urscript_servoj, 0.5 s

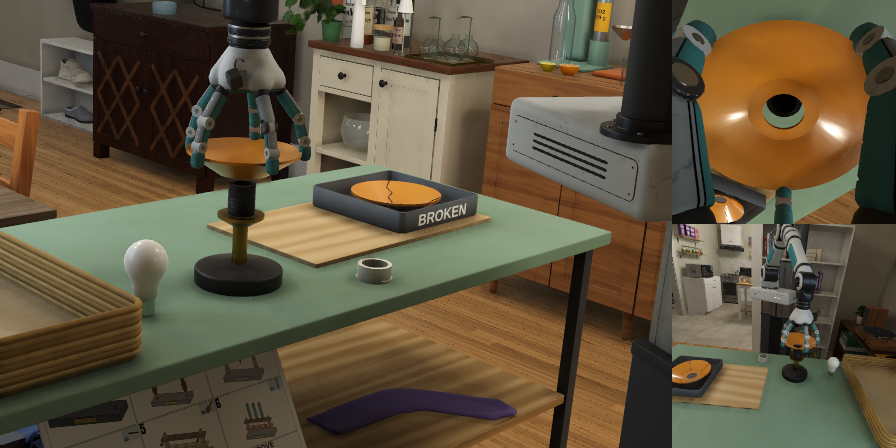R joints -45 44 84 0 52 37, 496 441 198, 0 0 -100, 99 14 0, 158, tips 0 -88 147, 82 -27 147, 50 70 147, -51 69 147, -82 -27 147. Torso joints 796. Camera -992 922 554, 88 -37 -28, -37 -93 7
servoj([-0.7892, 0.7725, 1.4615, 0.0001, 0.9050, 0.6475])
rq_move(1)
set_thumb([0.000, -0.088, 0.147])
set_index([0.082, -0.027, 0.147])
set_middle([0.050, 0.070, 0.147])
set_ring([-0.051, 0.069, 0.147])
set_little([-0.082, -0.027, 0.147])
set_torso([0.796])

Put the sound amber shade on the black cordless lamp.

servoj([-0.7926, 0.7854, 1.4595, 0.0053, 0.8957, 0.6382])
rq_move(25)
set_thumb([-0.001, -0.076, 0.151])
set_index([0.064, -0.024, 0.151])
set_middle([0.040, 0.057, 0.151])
set_ring([-0.042, 0.055, 0.151])
set_little([-0.064, -0.022, 0.151])
